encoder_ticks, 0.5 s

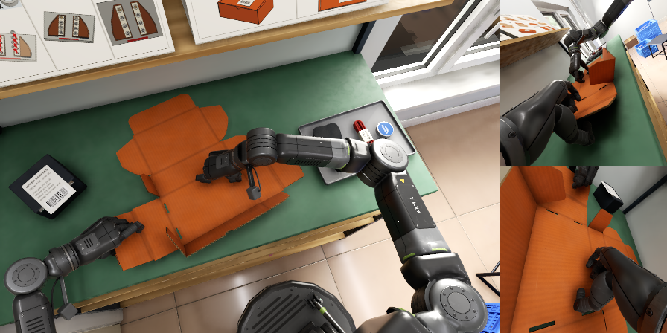R joints 85 33 -69 91 77 -65 0, 578 -63 849, 2 -1 -100, 59 81 1, 29, tips 14 16 107, 16 78 107, 6 43 74, -10 40 66, -22 39 60. L joints 82 45 -65 65 135 -78 -77, 575 200 882, 1 -45 -89, -1 89 -45, 30, tips 16 -16 107, 16 -78 108, 6 -44 74, -10 -40 66, -21 -39 59. Torso joints 177. Base. Camera 308 65 1652, 29 -26 -92, -61 -79 3
3018,2421,1259,3078,2919,1307,2050,29,14,16,107,16,78,107,6,43,74,-10,40,66,-22,39,60,2986,2565,1312,2784,3585,1160,1170,30,16,-16,107,16,-78,108,6,-44,74,-10,-40,66,-21,-39,59,177,0,0,2048

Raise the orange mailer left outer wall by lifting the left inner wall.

2999,2422,1252,3073,2915,1324,2039,28,16,18,110,16,78,108,6,43,75,-10,41,65,-21,39,60,2946,2556,1384,2787,3684,1172,1161,30,16,-16,107,16,-78,108,6,-44,74,-10,-40,65,-21,-39,59,176,0,0,2048
